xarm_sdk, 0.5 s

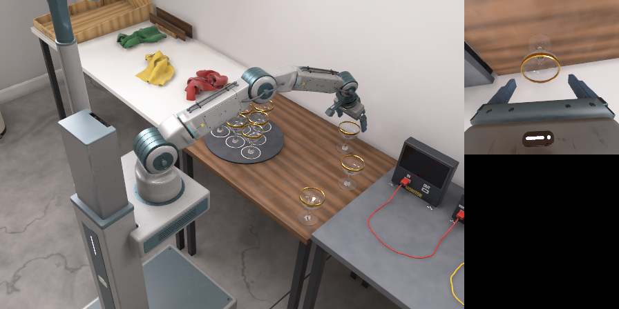R 809 -259 138, 41 -6 -91, 15 99 0, 110. Base. Camera -602 -916 1220, 56 51 -65, 69 -73 3
arm.set_servo_cartesian([809.2, -259.2, 137.8, -180.0, 24.6, 171.4])
arm.set_gripper_position(848)
base.move(0.0, 0.0, 0.0)

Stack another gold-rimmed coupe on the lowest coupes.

arm.set_servo_cartesian([808.6, -258.6, 120.4, -179.9, 24.6, 171.4])
